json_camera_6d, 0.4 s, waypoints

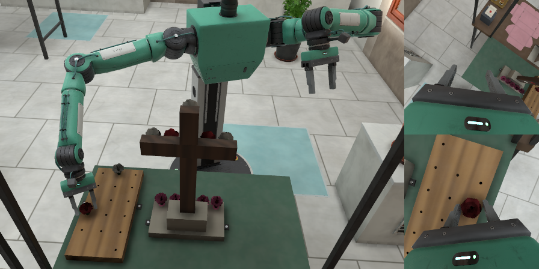R -421 268 1171, 16 94 31, -89 27 -37, 54. L 386 -151 1038, 16 96 22, -92 23 -32, 72. Base. Camera 1845, 4 -76 -65
{"right": {"position": [-0.421, 0.268, 1.171], "rotation": [0.430, 0.213, -0.878, -0.889, 0.270, -0.370], "gripper": 0.054}, "left": {"position": [0.386, -0.151, 1.038], "rotation": [0.358, 0.147, -0.922, -0.920, 0.226, -0.321], "gripper": 0.072}, "base": [0.000, 0.000, 0.000]}

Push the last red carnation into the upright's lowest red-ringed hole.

{"right": {"position": [-0.421, 0.268, 1.171], "rotation": [0.436, 0.209, -0.875, -0.886, 0.269, -0.378], "gripper": 0.027}, "left": {"position": [0.386, -0.151, 1.038], "rotation": [0.352, 0.148, -0.924, -0.924, 0.216, -0.317], "gripper": 0.072}, "base": [0.000, 0.000, 0.000]}
